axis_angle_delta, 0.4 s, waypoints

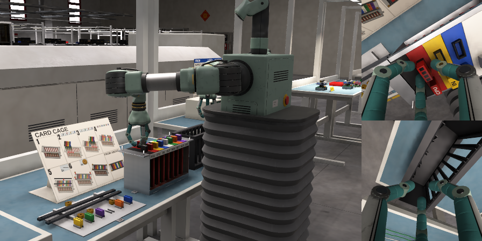R 467 -390 249, 1 1 -100, 100 -1 1, 30, tips 0 -23 147, 20 12 146, -20 11 147. L 497 124 194, 0 -4 -100, 0 -100 4, 27, tips 0 27 146, 18 -12 145, -12 -10 144. Base. Camera -562 1376 627, 55 -81 -20, -83 -56 2

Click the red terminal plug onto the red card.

right position: -0.1 0.1 0.1; rotation: -0.32 -0.26 -0.91 0.5; gripper: 3.0; index: -0.1 0.0 0.0; middle: 0.0 0.0 0.0
left position: -0.4 0.4 3.4; rotation: 0.24 0.97 0.09 0.4; gripper: 3.9; thumb: 0.0 -0.2 0.0; index: 0.3 0.0 0.1; middle: -1.9 -0.4 0.4
base: 0.0 0.0 0.0
